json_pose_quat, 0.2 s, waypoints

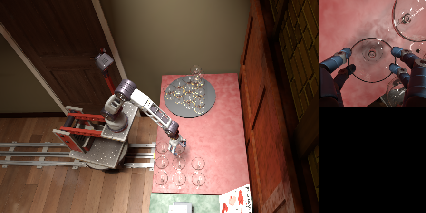R 836 -120 106, 11 -7 -99, -50 -87 0, 74, tips 19 -48 147, 18 42 147, -18 42 147, -18 -44 147. Base. Camera 1168 -876 1852, -27 50 -82, 95 28 -13
{"arm": {"position": [0.836, -0.120, 0.106], "rotation": [0.018, 0.964, -0.257, 0.064], "gripper": 0.074, "thumb": [0.019, -0.048, 0.147], "index": [0.018, 0.042, 0.147], "middle": [-0.018, 0.042, 0.147], "ring": [-0.018, -0.044, 0.147]}, "base": [0.000, 0.000, 0.000]}

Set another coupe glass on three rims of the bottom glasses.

{"arm": {"position": [0.836, -0.118, 0.125], "gripper": 0.059, "thumb": [0.019, -0.038, 0.147], "index": [0.018, 0.026, 0.145], "middle": [-0.018, 0.026, 0.145], "ring": [-0.018, -0.025, 0.145]}}
